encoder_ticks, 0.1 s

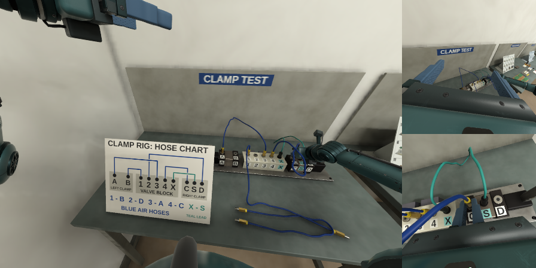R joints 40 73 -55 86 52 -38 37, 554 -520 104, 67 -15 -73, -20 -98 2, 13. L joints 83 32 -26 119 -111 78 28, 441 66 602, 67 -72 -18, -74 -68 -3, 110. Torso joints 453. Base. Camera 116 -7 577, 81 -7 -58, -9 -100 0
2507,2878,1418,3024,2640,1619,2465,13,2989,2414,1750,3407,791,2938,2364,110,453,0,0,2048

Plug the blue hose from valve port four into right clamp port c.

2504,2871,1415,3014,2640,1624,2462,0,2989,2413,1748,3405,790,2938,2363,110,453,0,0,2048
